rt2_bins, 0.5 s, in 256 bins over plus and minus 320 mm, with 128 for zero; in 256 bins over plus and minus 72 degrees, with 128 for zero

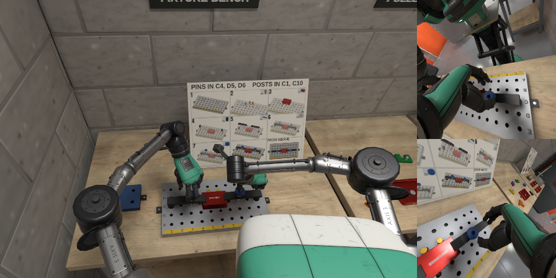R 475 -56 132, 5 4 -100, 48 -88 -1, 43, tips 15 18 124, 24 76 125, 6 76 125, -10 40 66, -21 39 59. L 471 159 130, -3 4 -100, 87 49 -1, 43, tips 15 -18 124, 24 -76 125, 6 -76 125, -10 -40 66, -22 -39 59. Base. Camera -23 166 888, 69 -11 -71, -11 -99 4

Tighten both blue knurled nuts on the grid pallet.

0 113 104 144 135 112 187 140 128 128 128 128 128 128 128 128 128 128 128 128 128 128 128 113 151 143 144 137 187 141 128 128 128 128 128 128 128 128 128 128 128 128 128 128 128 128 128 128
